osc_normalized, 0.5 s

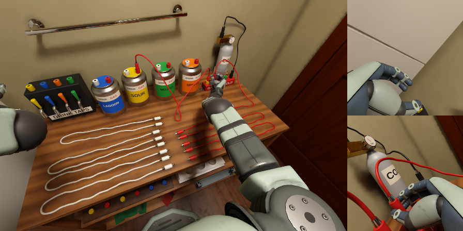R 717 -507 77, 100 -1 -7, -1 -100 10, 10, tips 15 29 103, 21 52 105, 6 51 105, -8 37 47. L 542 299 353, 100 -6 -8, -5 -100 6, 27, tips 13 -20 104, 20 -59 105, 5 -59 105, -8 -34 56. Base. Head -20 50. Camera 124 -26 584, 60 -23 -77, -35 -94 0

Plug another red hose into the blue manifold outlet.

[0.000, 0.002, 0.018, 0.000, 0.000, 0.000, 1.00, 0.000, 0.000, 0.000, 0.000, 0.000, 0.000, 0.000, 0.000, 0.000, 0.000, 0.000, 0.000, 0.000, 0.000, 0.000, 0.000, 0.000, 0.000, 0.34, 0.000, 0.000, 0.000, 0.000, 0.000, 0.000, 0.000, 0.000, 0.000, 0.000, 0.000, 0.000, 0.000, 0.000, 0.000, 0.000, 0.000]
